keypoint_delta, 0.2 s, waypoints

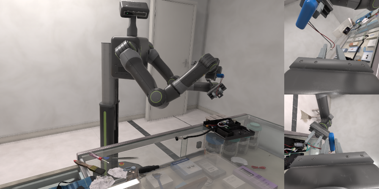R 418 168 1112, 49 38 78, 20 -93 32, 19. L 449 281 1112, -24 -6 -97, -69 71 13, 30. Camera 478, 1 26 96, 100 -4 0

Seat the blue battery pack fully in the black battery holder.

R500500500501494502499506498 L500501500499499500499499500
